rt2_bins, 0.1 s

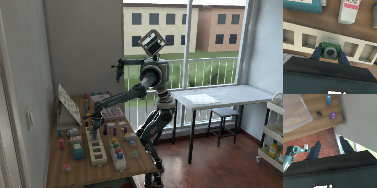R 444 -318 196, 26 -4 -96, 33 -94 12, 62. L 402 659 67, 17 9 -98, 40 -92 -1, 45. Base. Camera -79 2054 853, 10 -94 -32, -99 -11 1

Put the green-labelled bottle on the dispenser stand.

0 128 128 128 128 128 128 111 128 128 125 128 128 128 186 128 128 128
